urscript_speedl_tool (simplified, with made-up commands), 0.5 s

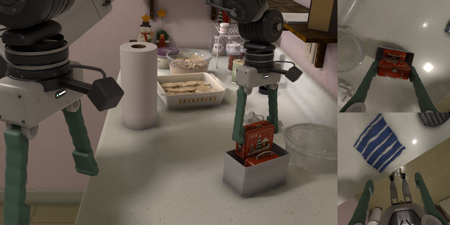R -135 298 398, 0 100 0, -38 0 -93, 124. L 216 424 825, 5 99 -9, -87 0 -50, 92. Camera 560, 1 42 91, 100 -2 0

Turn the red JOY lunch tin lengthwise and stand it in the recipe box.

right: speedl(in_tool([0.000, 0.000, 0.000, 0.00, 0.00, 0.00]), a=5)
right: rq_move(0)
left: speedl(in_tool([-0.010, 0.001, 0.096, 0.00, 0.00, 0.00]), a=5)
left: rq_move(77)
